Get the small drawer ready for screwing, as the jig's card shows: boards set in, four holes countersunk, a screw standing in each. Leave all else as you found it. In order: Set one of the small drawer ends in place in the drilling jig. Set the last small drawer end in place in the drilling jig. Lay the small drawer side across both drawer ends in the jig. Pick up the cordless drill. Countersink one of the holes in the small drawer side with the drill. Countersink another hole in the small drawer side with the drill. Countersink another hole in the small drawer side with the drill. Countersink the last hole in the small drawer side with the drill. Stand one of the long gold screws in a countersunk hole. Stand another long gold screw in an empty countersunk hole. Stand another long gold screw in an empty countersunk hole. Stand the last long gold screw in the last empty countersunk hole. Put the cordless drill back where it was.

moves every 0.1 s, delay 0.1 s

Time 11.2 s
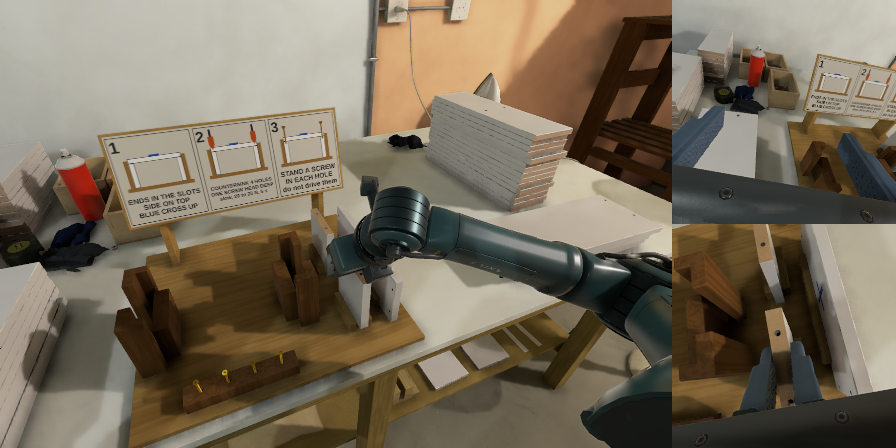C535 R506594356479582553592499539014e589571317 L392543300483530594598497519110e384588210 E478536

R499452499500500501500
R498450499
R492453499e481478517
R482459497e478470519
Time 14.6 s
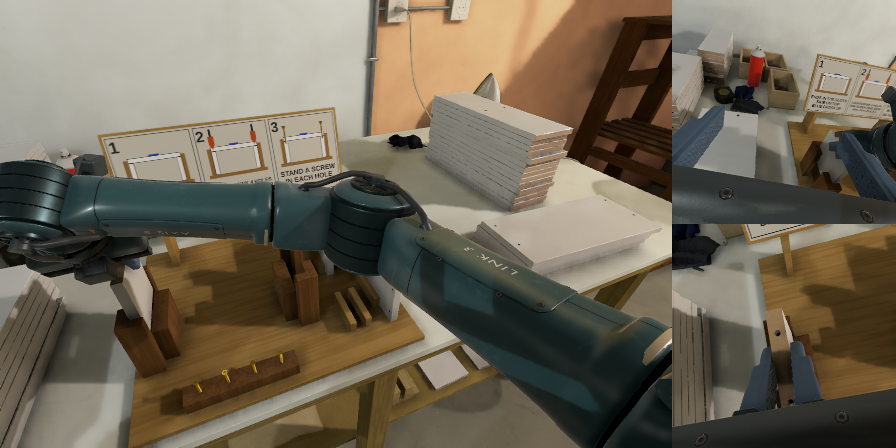C535 R423587340478582553592500539014e509551319 L392543300483531594598497519110e384588211 E478536

R499531500
R499525500
R499518500
R499515500
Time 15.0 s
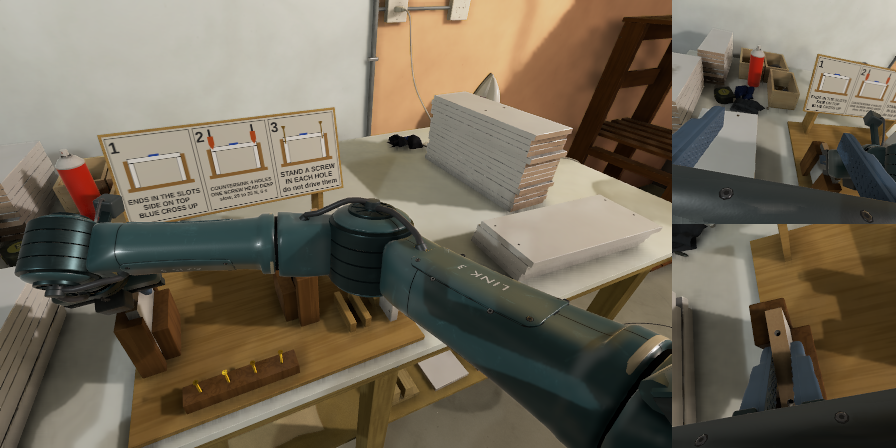C535 R422599340478582553592500539014e510557318 L392543300483530594598497519110e384588211 E478536

R499512500
hold
R499503500
hold
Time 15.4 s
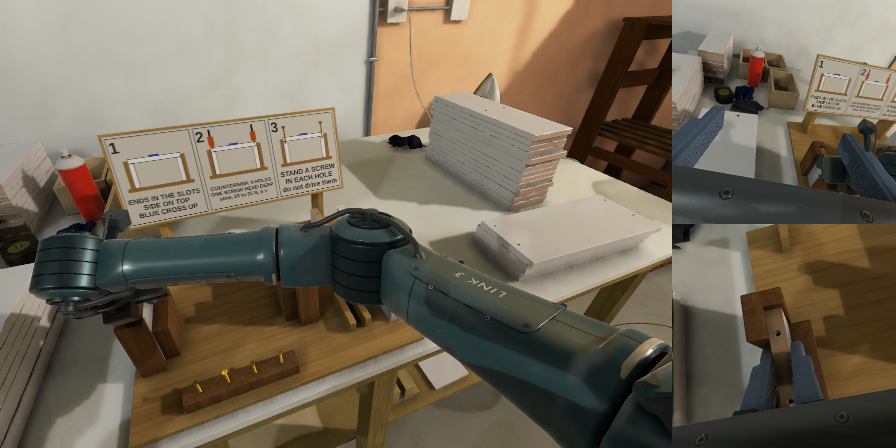C535 R422602340478582553592500538014e510558318 L392543300483530594598497519110e384588211 E478536

hold
R499503500500500500530
hold
hold
hold
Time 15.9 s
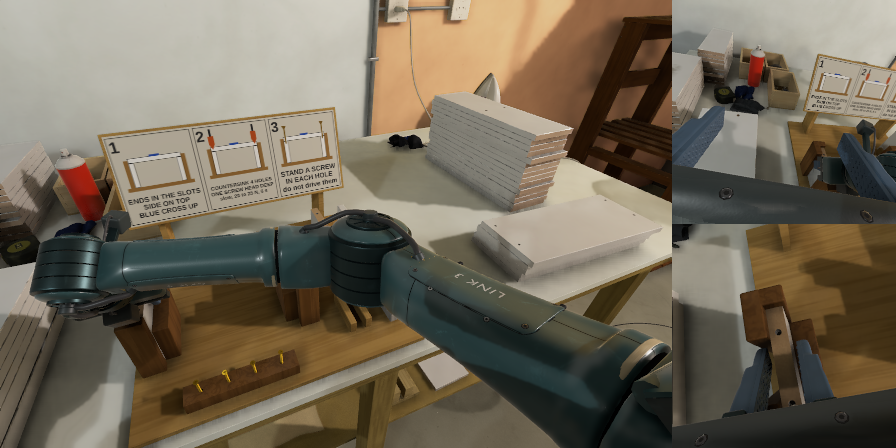C535 R422603340478582553592500538035e510558318 L392543300483530594598497519110e384588211 E478536

hold
hold
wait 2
R502495497
R503488492
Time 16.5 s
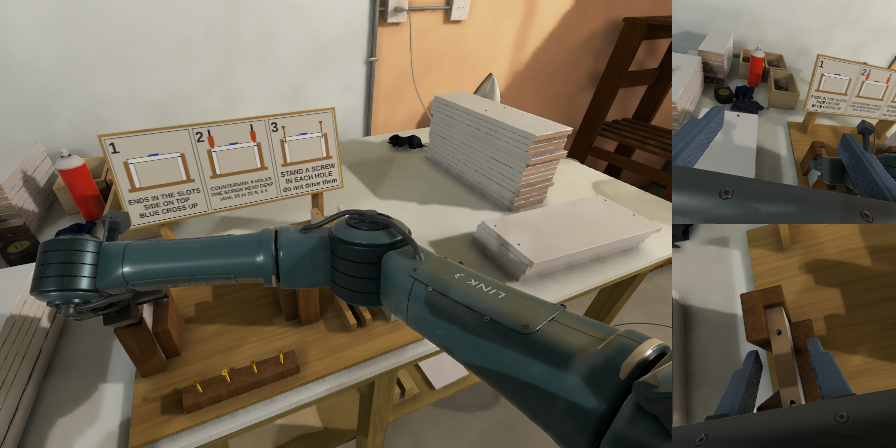C535 R422603340478582553592500538044e510558318 L392543300483530594598497519110e384588211 E478536

R505477488
R506465485
R505455487
R503450491
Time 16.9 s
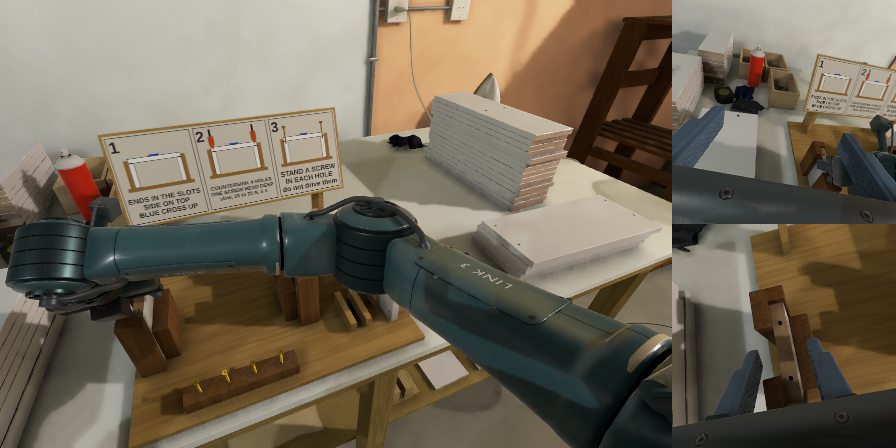C535 R425590334478582553592500539044e511551320 L392543300483530594598497519110e384588211 E478536

R502449495
R501448497
R501447499
R502447500e499464497
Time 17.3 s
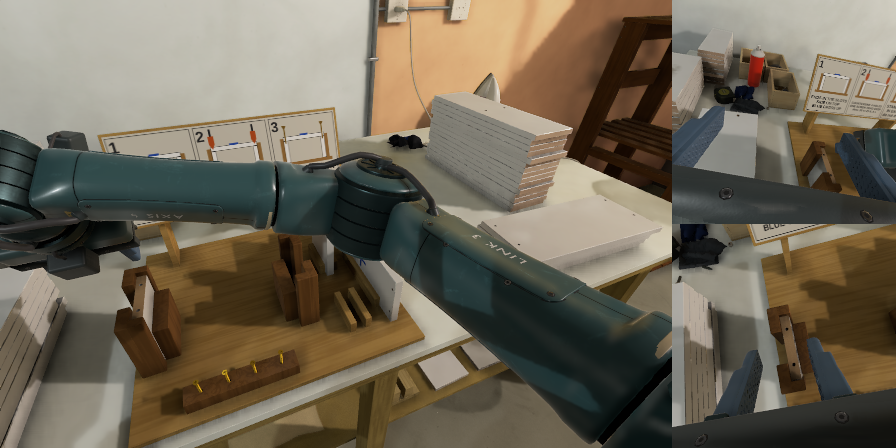C535 R426567332478582553592500539044e509539320 L392543300483530594598497519110e384588211 E478536

R511459506e507470502
R525478517
R535498526
R539512530
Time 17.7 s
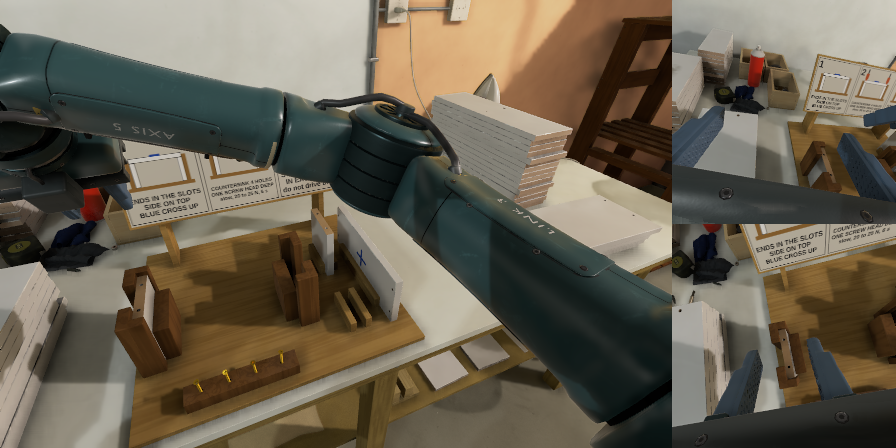C535 R433553337478582553592500538044e518532324 L392543300483530594598497519110e384588211 E478536

R539520529
R538521529500500500500
R538521530
R539520530
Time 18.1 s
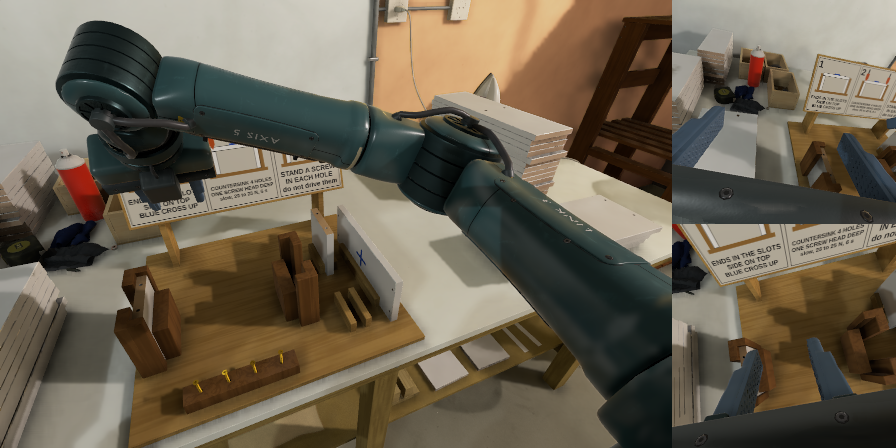C535 R450561350478582553592500539044e536539331 L392543300483530594598497519110e384588211 E478536

R539520529
R538520529
R539521529500500501500
R539520529
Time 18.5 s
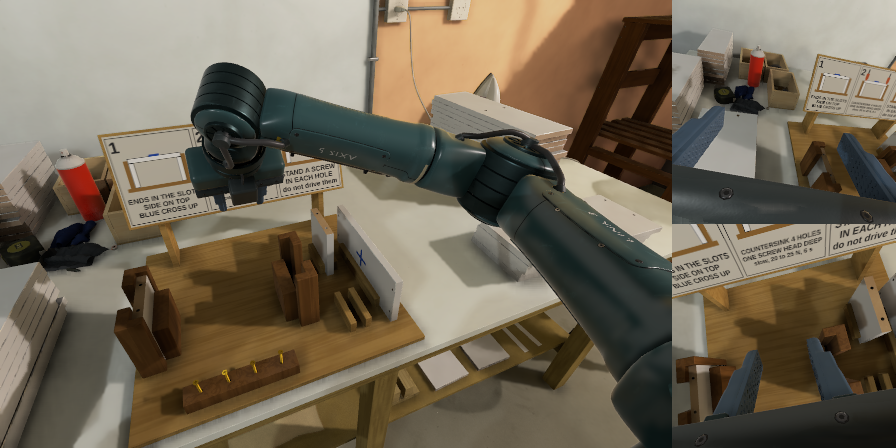C535 R467570363478582553592500539044e555546333 L392543300483530594598497519110e384588211 E478536

R539520530
R539520530
R537521528
R535522526
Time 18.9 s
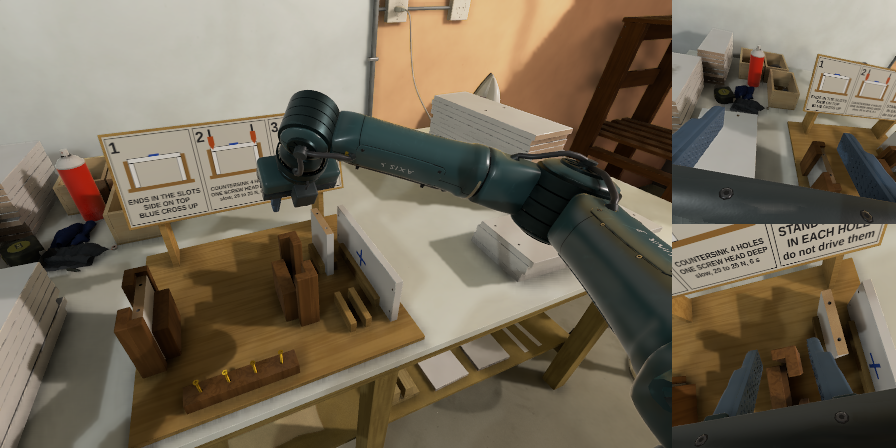C535 R484579377477582553592501539044e570551330 L392543300483530594598497519110e384588211 E478536

R528522521
R517521513
R507516505
R502508501
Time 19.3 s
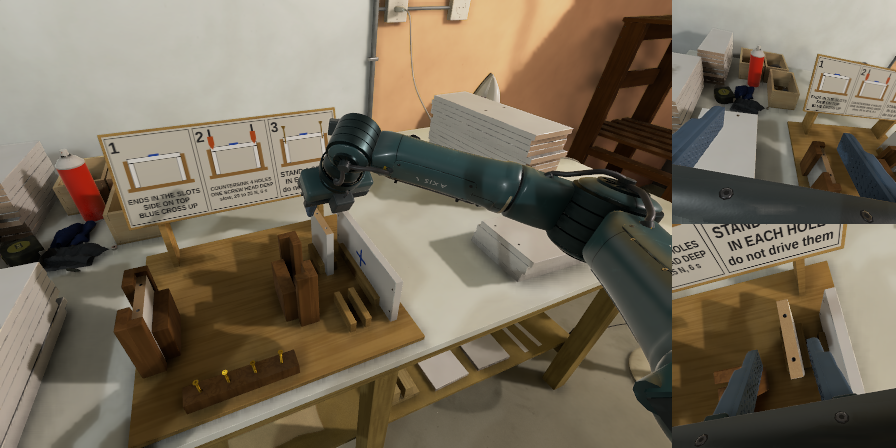C535 R494589384477582553592501539044e577554328 L392543300483530594598497519110e384588211 E478536

hold
hold
R498507505
R496516510
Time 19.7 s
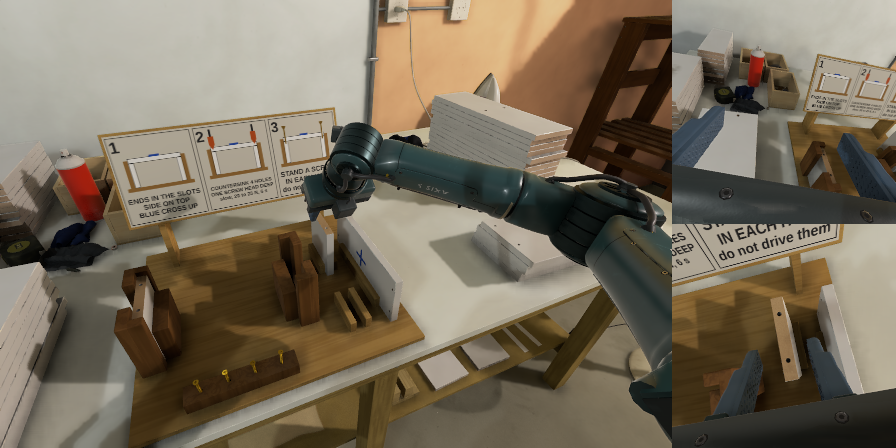C535 R494590385477582553592501539044e576555328 L392543300483530594598497519110e384588211 E478536

R495523513500500499500
R494524514
R494521513
R496516511
